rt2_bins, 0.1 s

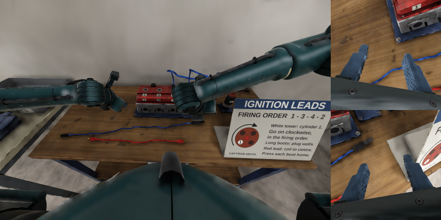R 422 -144 236, 45 -50 -74, -28 -86 42, 55. L 483 232 228, 67 8 -74, -36 -83 -42, 55. Base. Head 2 47. Camera 109 3 572, 69 3 -73, 4 -100 0

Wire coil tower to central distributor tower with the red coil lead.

0 128 130 125 120 137 135 127 126 133 125 140 130 125 127 128 128 128 128 128
